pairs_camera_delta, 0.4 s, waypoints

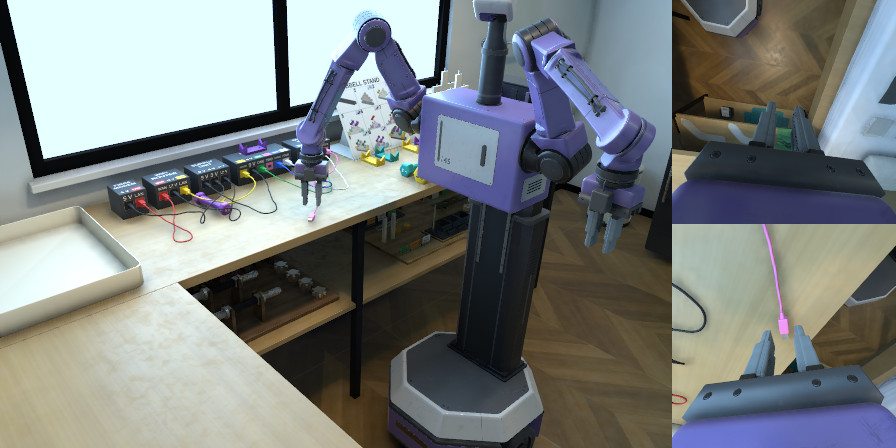R -73 -71 1793, -1 92 40, 99 6 -13, 30. L 498 34 1107, 0 89 45, 64 35 -69, 24. Base. Camera 801, 0 -89 -45

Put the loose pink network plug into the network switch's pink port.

R: position x=-1 y=+40 z=+20 rotation rx=+0.0 ry=+3.2 rz=+1.6 | L: position x=+0 y=+0 z=+0 | base forward=+0 left=+0 turn_left=+0.0
